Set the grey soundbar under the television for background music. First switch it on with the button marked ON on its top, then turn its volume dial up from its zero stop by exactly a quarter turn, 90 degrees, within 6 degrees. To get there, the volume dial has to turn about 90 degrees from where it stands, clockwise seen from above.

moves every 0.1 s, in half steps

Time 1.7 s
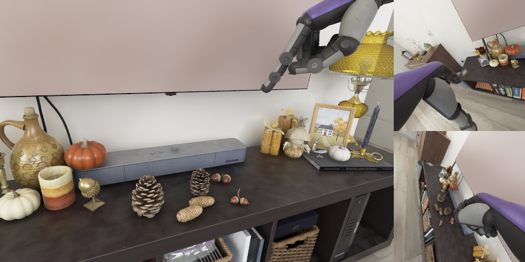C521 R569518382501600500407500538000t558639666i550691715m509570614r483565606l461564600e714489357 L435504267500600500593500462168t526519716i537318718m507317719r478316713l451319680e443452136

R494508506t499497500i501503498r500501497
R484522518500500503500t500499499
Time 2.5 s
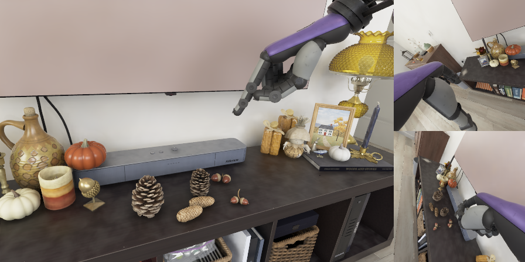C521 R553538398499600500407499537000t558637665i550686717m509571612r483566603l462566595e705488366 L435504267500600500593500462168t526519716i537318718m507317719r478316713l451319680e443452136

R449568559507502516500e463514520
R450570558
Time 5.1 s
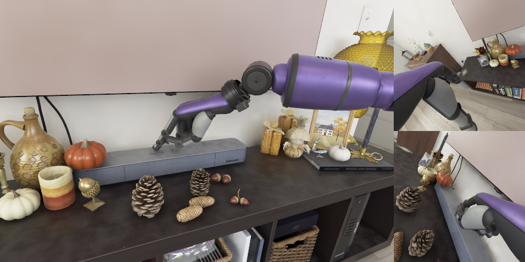C521 R494585428485599506409484538000t558637665i550686717m509571612r483566603l462566595e653513374 L435504267500600500593500462168t526519716i537318718m507317719r478316713l451319680e443452136

R486508497
R494514497
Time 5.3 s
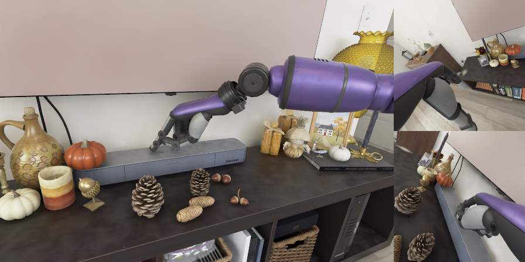C521 R492586428484599507409483538000t558637665i550686717m509571612r483566603l462566595e651514373 L435504267500600500593500462168t526519716i537318718m507317719r478316713l451319680e443452136

R500518500
R503518500i501506497
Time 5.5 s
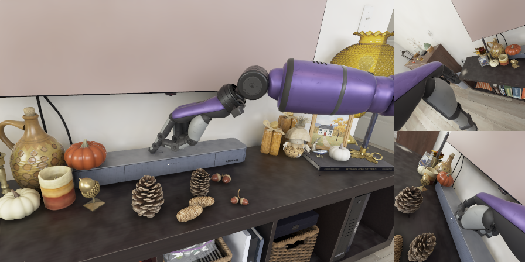C521 R491588428484598507409482538000t558637665i550686717m509571612r483566603l462566595e651515372 L435504267500600500593500462168t526519716i537318718m507317719r478316713l451319680e443452136

R503514500i501506496
Ri501507495
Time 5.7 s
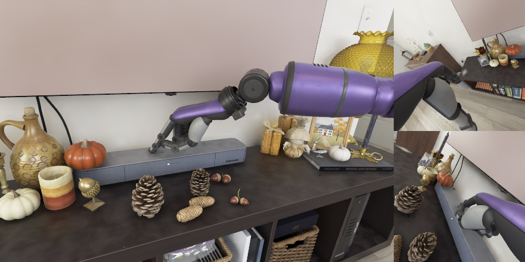C521 R491589428482598507410480538000t558637665i550690715m509571612r483566603l462566595e652516371 L435504267500600500593500462168t526519716i537318718m507317719r478316713l451319680e443452136

Ri500506495
Ri500505495
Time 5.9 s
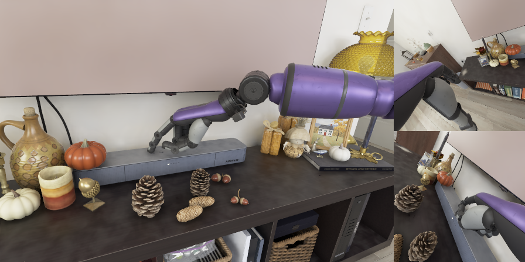C521 R491590428482598507410481538000t558637665i551693712m509571612r483566603l462566595e652516371 L435504267500600500593500462168t526519716i537318718m507317719r478316713l451319680e443452136

Ri500502496
R503492500500502497500
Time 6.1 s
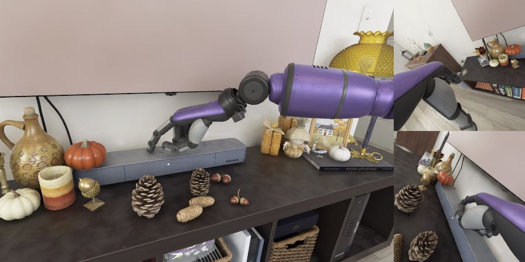C521 R491590428482598507410481538000t558637665i551695710m509571612r483566603l462566595e651516371 L435504267500600500593500462168t526519716i537318718m507317719r478316713l451319680e443452136

R504480499i500499500
R516472501501504499500i500499502
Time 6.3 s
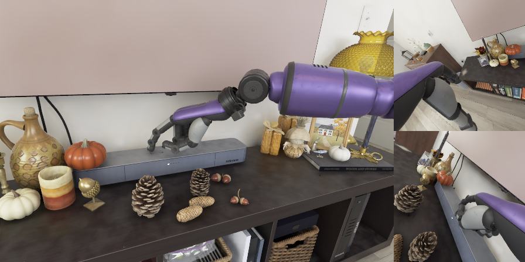C521 R492588428483598507410481539000t558637665i551694709m509571612r483566603l462566595e652516372 L435504267500600500593500462168t526519716i537318718m507317719r478316713l451319680e443452136

R533474504500506500500i500498503
R551484509499506499500i500497503
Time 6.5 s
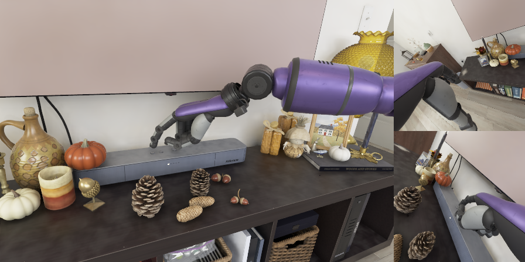C521 R495585428483598508411481541000t558637665i551694710m509571612r483566603l462566595e655515371 L435504267500600500593500462168t526519716i537318718m507317719r478316713l451319680e443452136

R564492516499506499500i500498502
R564498516499506499500
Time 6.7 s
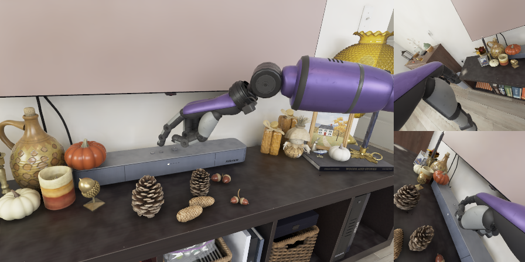C521 R501584430483598509412481543000t558637665i551692712m509571612r483566603l462566595e661514371 L435504267500600500593500462168t526519716i537318718m507317719r478316713l451319680e443452136

R558506513499506499500
R542512509
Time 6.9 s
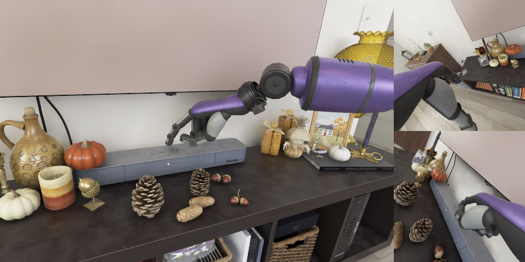C521 R507584431482598509413480545000t558637665i551692712m509571612r483566603l462566595e666513370 L435504267500600500593500462168t526519716i537318718m507317719r478316713l451319680e443452136

R524518504499502496500
R510526504
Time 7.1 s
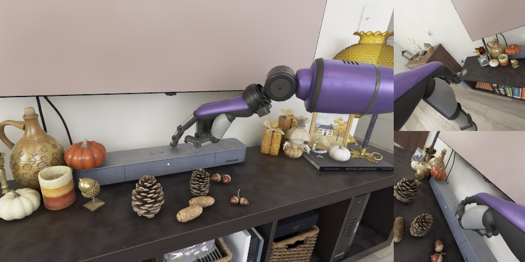C521 R510587432483598509413481546000t558637665i551692712m509571612r483566603l462566595e668512370 L435504267500600500593500462168t526519716i537318718m507317719r478316713l451319680e443452136

R504534501
R504534499
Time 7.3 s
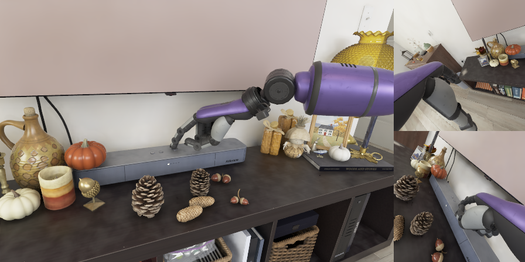C521 R510589433482598509413480546000t558637665i551693712m509571612r483566603l462566595e668513369 L435504267500600500593500462168t526519716i537318718m507317719r478316713l451319680e443452136

R507538496
R503536489499510493500
